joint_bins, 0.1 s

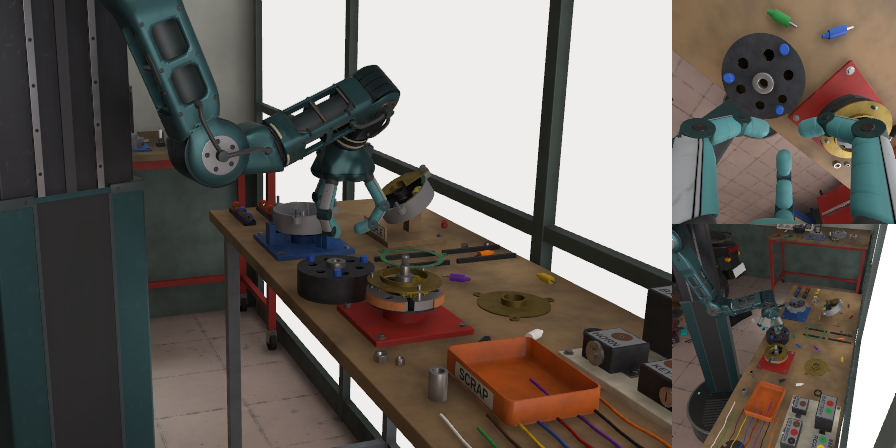R joints -76 14 98 43 -110 101, 96 373 117, 0 1 -100, 99 -14 0, 37, tips 0 -27 137, 23 13 137, -23 13 137. Torso joints 811. Base. Camera 1032 -524 480, -70 66 -26, 68 73 2

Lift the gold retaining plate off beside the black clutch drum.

139 130 126 126 133 134 112 128 122 135 128 129 131 124 130 133 128 128 128 128
